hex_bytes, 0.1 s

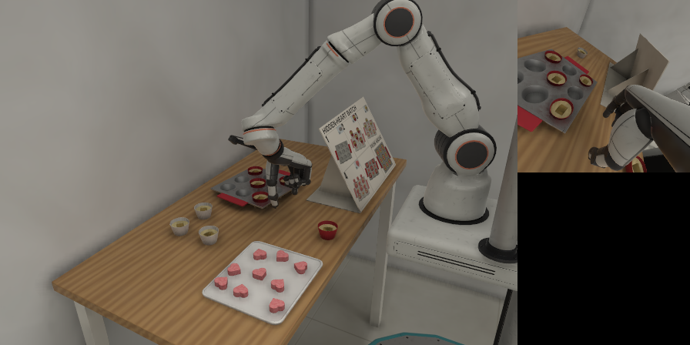R 58 610 1149, 0 100 0, 65 0 76, 51, tips 21 17 176, 21 116 178, 9 62 104, -14 56 91, -30 55 84. Base. Camera 1558, -2 42 91, 100 4 0

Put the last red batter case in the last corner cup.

6C47E37EF8057F7809A118008008008008008008008008008008008008057FF80E800800800
